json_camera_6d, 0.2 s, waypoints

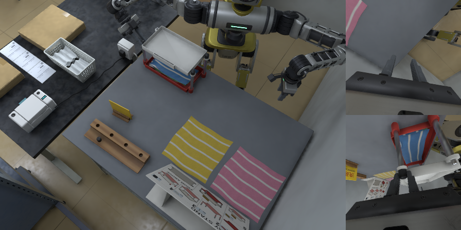R -159 -379 1372, 59 69 42, 60 -72 36, 21. L 480 -96 1192, 1 45 89, 16 -88 44, 41. Base. Camera 1236, -1 -45 -89
{"right": {"position": [-0.159, -0.379, 1.372], "rotation": [-0.550, -0.038, 0.834, 0.595, -0.718, 0.360], "gripper": 0.021}, "left": {"position": [0.480, -0.096, 1.192], "rotation": [-0.988, -0.136, 0.079, 0.157, -0.883, 0.441], "gripper": 0.041}, "base": [0.000, 0.000, 0.000]}

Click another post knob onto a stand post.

{"right": {"position": [-0.159, -0.380, 1.372], "rotation": [-0.551, -0.045, 0.834, 0.595, -0.722, 0.354], "gripper": 0.000}, "left": {"position": [0.480, -0.096, 1.191], "rotation": [-0.988, -0.136, 0.080, 0.157, -0.883, 0.441], "gripper": 0.041}, "base": [0.000, 0.000, 0.000]}
